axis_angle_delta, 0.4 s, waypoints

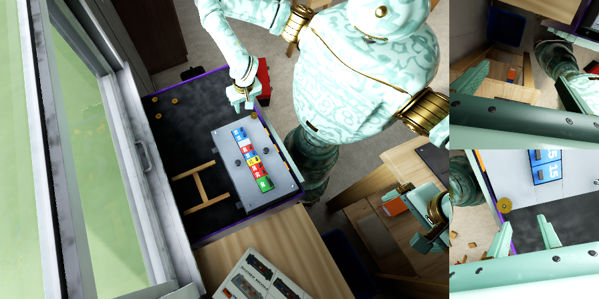R 342 -191 131, 0 0 -100, 96 -28 0, 43. L 347 369 302, -2 0 -100, -23 -97 0, 110. Base. Camera 676 194 907, -20 -35 -91, -77 63 -8

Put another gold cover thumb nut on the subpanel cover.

right position: 7.4 -13.8 -4.0; rotation: -0.79 -0.54 0.30 0.1
left position: 0.1 -0.1 0.0; rotation: 0.98 0.13 -0.14 0.1
base: 0.0 0.0 0.0
